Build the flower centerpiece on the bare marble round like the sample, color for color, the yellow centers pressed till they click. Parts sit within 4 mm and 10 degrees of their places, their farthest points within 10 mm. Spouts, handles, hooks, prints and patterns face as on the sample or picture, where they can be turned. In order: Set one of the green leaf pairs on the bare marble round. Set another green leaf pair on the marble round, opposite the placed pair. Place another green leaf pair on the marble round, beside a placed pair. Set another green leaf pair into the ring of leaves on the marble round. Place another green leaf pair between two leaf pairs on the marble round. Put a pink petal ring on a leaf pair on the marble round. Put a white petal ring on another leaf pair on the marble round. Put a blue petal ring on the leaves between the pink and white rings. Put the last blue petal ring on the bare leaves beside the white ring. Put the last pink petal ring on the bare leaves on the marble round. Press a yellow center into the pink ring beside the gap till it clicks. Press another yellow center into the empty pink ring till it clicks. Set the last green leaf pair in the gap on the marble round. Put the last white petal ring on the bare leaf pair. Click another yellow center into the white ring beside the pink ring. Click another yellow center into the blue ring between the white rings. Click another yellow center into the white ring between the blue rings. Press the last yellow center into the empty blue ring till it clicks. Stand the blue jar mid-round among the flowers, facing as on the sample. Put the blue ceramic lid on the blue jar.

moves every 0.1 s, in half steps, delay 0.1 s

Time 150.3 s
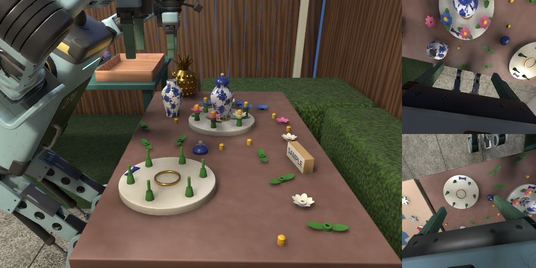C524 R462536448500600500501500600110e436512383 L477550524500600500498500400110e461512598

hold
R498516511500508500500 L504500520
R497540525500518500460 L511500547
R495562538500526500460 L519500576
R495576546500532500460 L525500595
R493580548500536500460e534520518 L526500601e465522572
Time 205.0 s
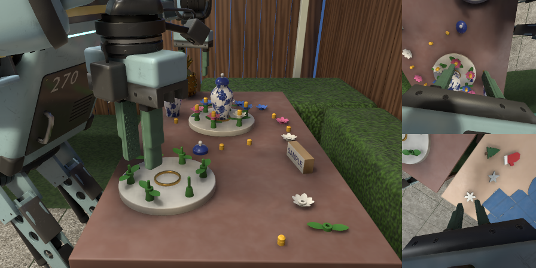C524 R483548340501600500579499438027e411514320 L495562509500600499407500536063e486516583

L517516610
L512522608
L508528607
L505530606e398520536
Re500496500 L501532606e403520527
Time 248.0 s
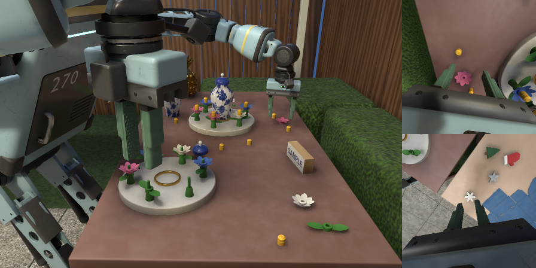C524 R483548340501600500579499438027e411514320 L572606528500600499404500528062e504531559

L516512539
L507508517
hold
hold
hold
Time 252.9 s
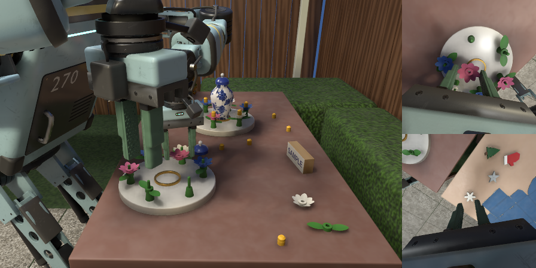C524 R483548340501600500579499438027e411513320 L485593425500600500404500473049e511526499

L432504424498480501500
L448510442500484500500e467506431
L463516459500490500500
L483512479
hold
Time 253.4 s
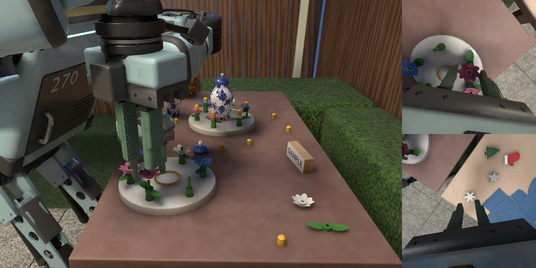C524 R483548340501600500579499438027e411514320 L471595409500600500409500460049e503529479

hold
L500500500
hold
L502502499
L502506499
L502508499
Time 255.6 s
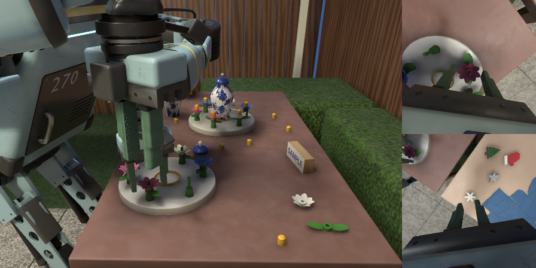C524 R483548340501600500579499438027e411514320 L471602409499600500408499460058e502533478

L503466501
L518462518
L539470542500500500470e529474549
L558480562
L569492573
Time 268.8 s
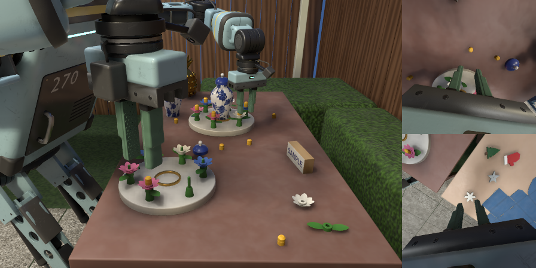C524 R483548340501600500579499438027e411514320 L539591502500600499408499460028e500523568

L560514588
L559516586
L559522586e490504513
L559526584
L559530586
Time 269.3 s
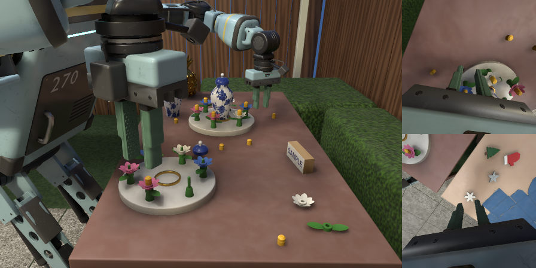C524 R483548340501600500579499438027e411514320 L553595523500600498408499460028e496524573

L559536584
L556538583
L552536578
L539534562
L526530541
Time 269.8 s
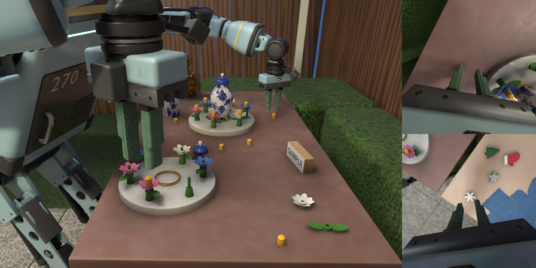C524 R483548340501600500579499438027e411514320 L568605545500600498409499460028e498529571

L514518518
hold
L500500500
hold
L500502500
L500512500e505498496
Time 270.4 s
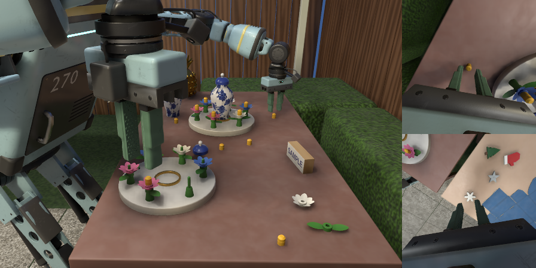C524 R483548340501600500579499438027e411514320 L571608549501600498409500460028e499532568

L500524500
L500526500
L500522500
L500514500
hold
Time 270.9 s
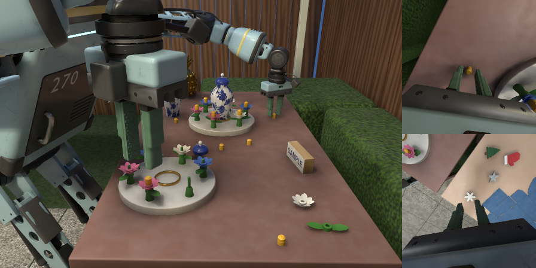C524 R483548340501600500579499438027e411514320 L571613549500600498409500459028e500533567

hold
L500500500500500500478
hold
hold
hold
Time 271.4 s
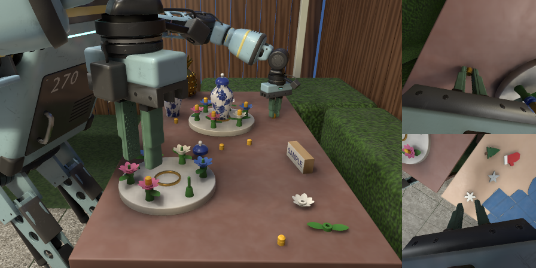C524 R483548340501600500579499438027e411514320 L571614549501600498409500460014e500534567

hold
hold
L500486500
L499468498
L491444489
L476430473
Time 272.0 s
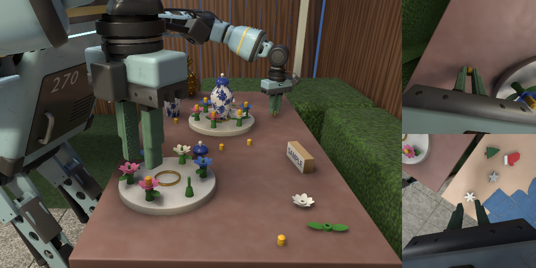C524 R483548340501600500579499438027e411514320 L571609548501600499409500460013e499532568

L457432455
L442446439e476468531
L433460432
L429468428
L428476426
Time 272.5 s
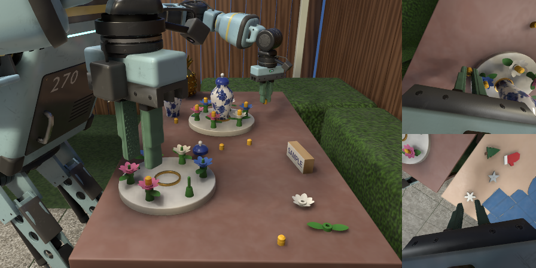C524 R483548340501600500579499438027e411514320 L556594534501600499408500460013e494524576

L429480423
L430484421e503490497
L430488419e512490486
L430490419e515496483
L430494421e522496474
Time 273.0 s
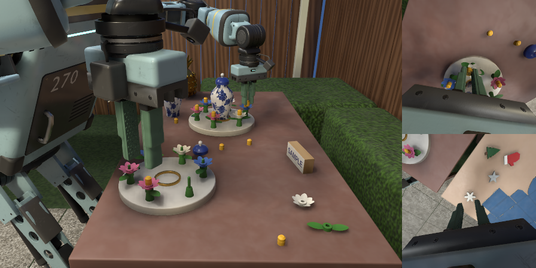C524 R483548340501600500579499438027e411514320 L537589513501600499408500460013e493522577

L431494418
L430494419
L430496421
L430498421
L430500419e537496437
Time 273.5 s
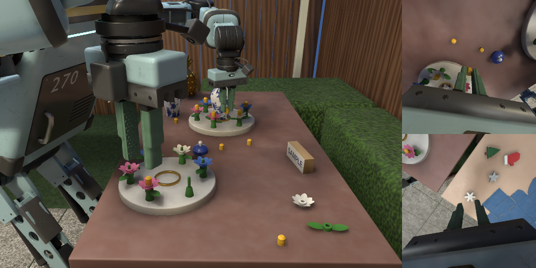C524 R483548340501600500579499438027e411514320 L518588492500600499408500460013e500522568

L428502421e536496431
L428504421e535502423
L428504420e534504415
L428504421e530504410
L429506423
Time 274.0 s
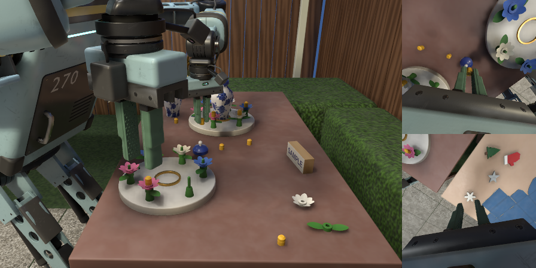C524 R483548340501600500579499438027e411514320 L499589471500600500408500460013e510522548

L427508422
L427508422
L427506422e505510392
L427506424e498506390
L426506425
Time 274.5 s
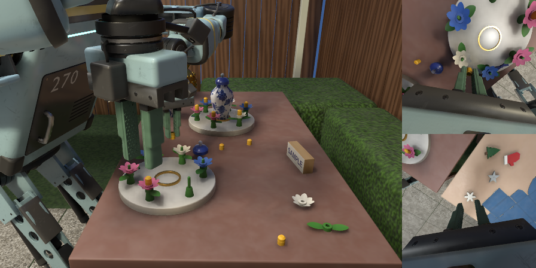C524 R483548340501600500579499438027e411514320 L479590450500600500408500460013e514525521

L424508427
L428508426
L432510429
L445514445
L462518461e477510449
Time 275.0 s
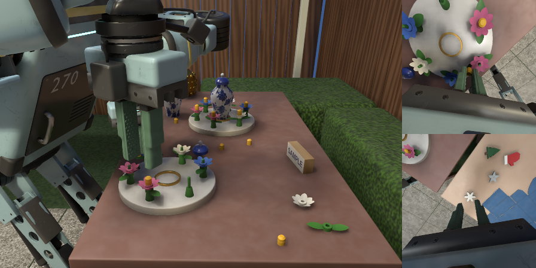C524 R483548340501600500579499438027e411514320 L460593431500600500408500460013e509528492

L482512482
L495504493
hold
hold
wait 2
L503498501
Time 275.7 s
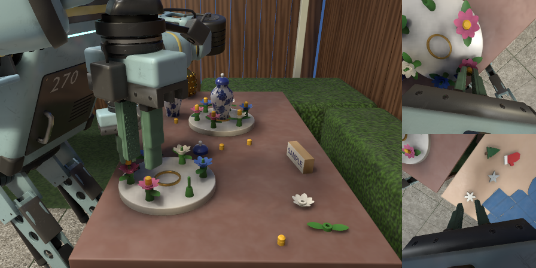C524 R483548340501600500579499438027e411514320 L456595427500600500408500460013e506530485

hold
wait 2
L500502500
L500508500
L500512500
L500512500
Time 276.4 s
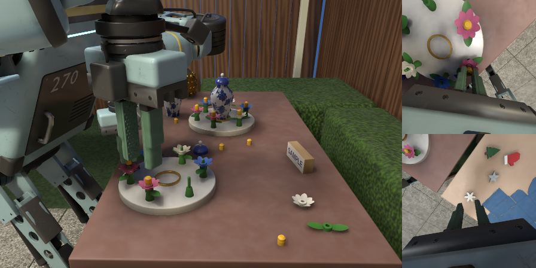C524 R483548340501600500579499438027e411514320 L456596427500600500408500460013e506530485

L500512500
L500510500
hold
hold
hold
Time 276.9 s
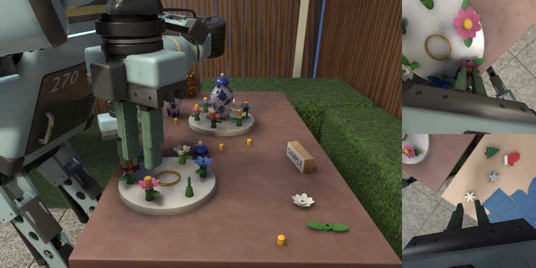C524 R483548340501600500579499438027e411514320 L456598427500600500408500460013e506532485

L500508500
L500514500
L500516500
L500518500
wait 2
L500508500
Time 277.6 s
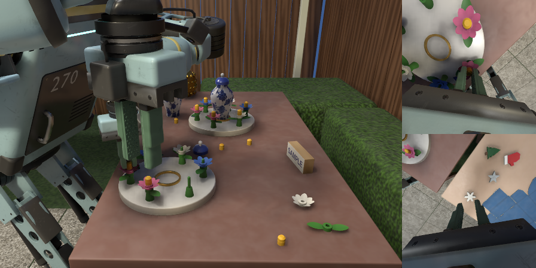C524 R483548340501600500579499438027e411514320 L456599427500600500408500460013e505532485

L500500500
L500498500
hold
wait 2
L500496500500500500510
L500496500500500500509
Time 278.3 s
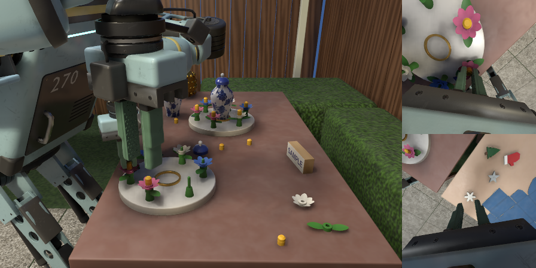C524 R483548340501600500579499438027e411514320 L456599427500600500408500460013e505532485

hold
hold
L500498500
L500484500
L500464500
L500436500
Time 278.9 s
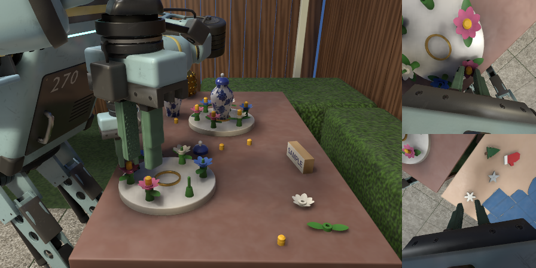C524 R483548340501600500579499438027e411514320 L456597427500600500408500460022e506531485

L502410499e503444501
L503396501e501436502
L506390500e500436504
L519396499501500502500
L530404500
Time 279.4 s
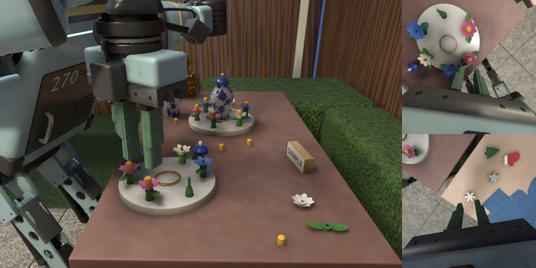C524 R483548340501600500579499438027e411514320 L457573427500600500408500460022e506517486

L533424501
L526446500
L514472498
L504490500
hold
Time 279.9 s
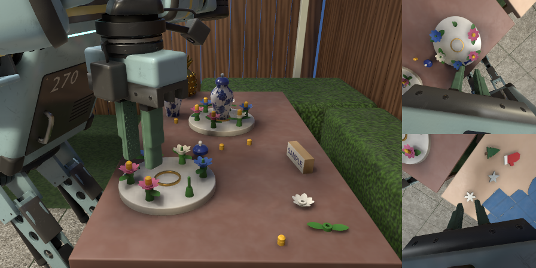C524 R483548340501600500579499438027e411514320 L463555427499600500408499460022e507509491

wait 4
L499502498
hold
hold
hold
B500500504
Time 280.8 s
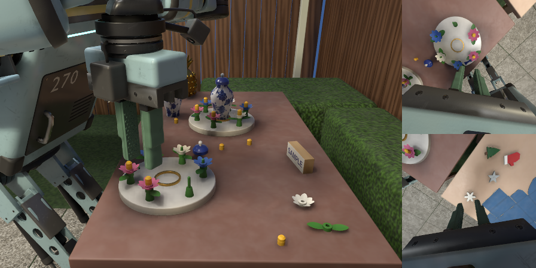C524 R483548340501600500579499438027e411514320 L463555427500600500408500460022e507509490

B500498515
B500496531
B500494547
B501492559
B501490566
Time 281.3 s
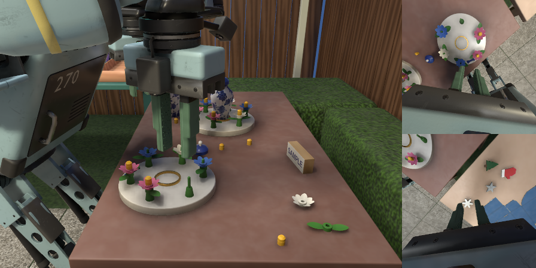C524 R495548348501600500585499447027e423514320 L467555433500600500413500450022e504509498

B501490569
B501490569
B501491563
B501493554
B501495541
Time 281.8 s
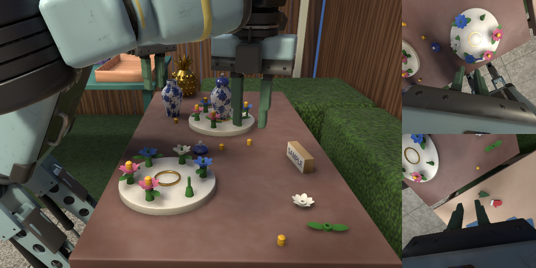C524 R521548371500600500595500470027e457514326 L472555446500600500428499431022e492509519

B501496527
hold
hold
hold
hold
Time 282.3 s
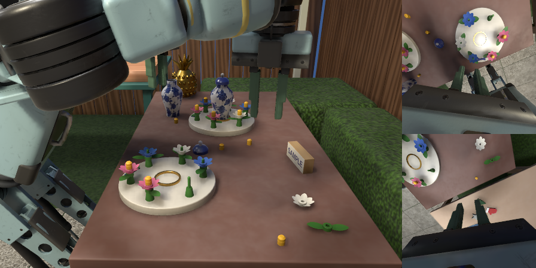C524 R526548378501600500597499476027e469514330 L473555449500600500433500426022e487509525

hold
hold
R514520504500514500500 L501500530
R526542509500528500500 L502500564
R534554513500536500500 L504500590
R536552511500538500505 L503500600
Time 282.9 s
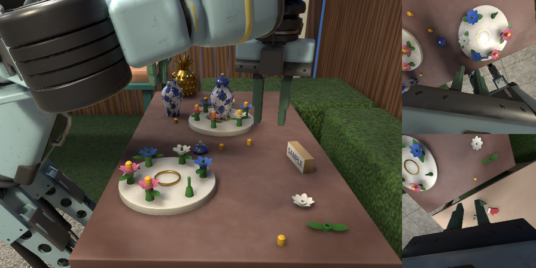C524 R530554379500600500593500463027e471516332 L473555458500600500433500426022e486510537

R536552511500538500500 L503500604
R534554511500538500500 L503500604
R536554511500538498500 L503500606
R536552511500536498500 L503498604e445504607
R534554509500538500500 L503498606e435504604
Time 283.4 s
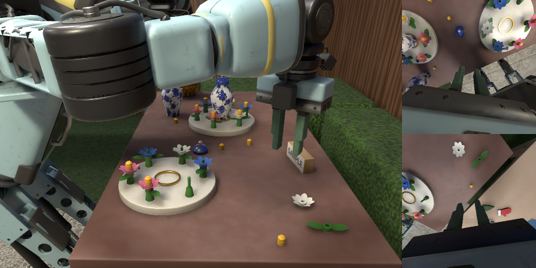C524 R539566382500600501576500435031e476519336 L474555483500600499433499426022e479513560

R534554511500538500500 L503500606
R536556511500538500500 L503502606
R536552511500536498500 L503498606
R534552511500536498500 L503500606
R534552511500538500500e523514531 L503500606
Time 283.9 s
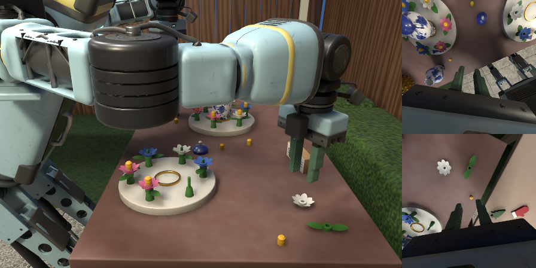C524 R548581385500600501549501413032e483525343 L475555512500600499432499426022e458517586

R536552509500538500500 L503500604
R536552509500538498500 L503500598
R534554511500538498500 L502500580
R536554511500536500500 L503500556
R536554511500536500500 L501500530
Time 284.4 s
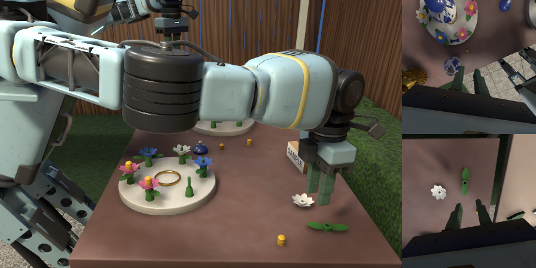C524 R558595388500600501516501401032e489530352 L476555538500600499433499426022e435520600

R534554509500536500500
R526550507500530498500
R518544506498522498500
R510526502
R504508502500502500500
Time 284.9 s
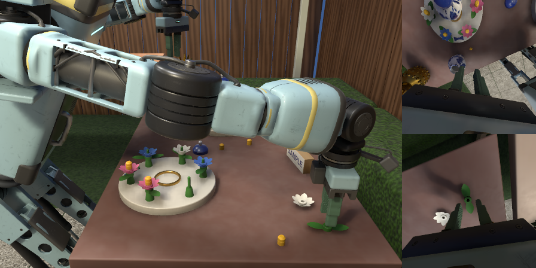C524 R565609390500600501486501401032e494538364 L476555541500600499432500426022e431520601

hold
L500500500
R500502500
R500512500
R500520500
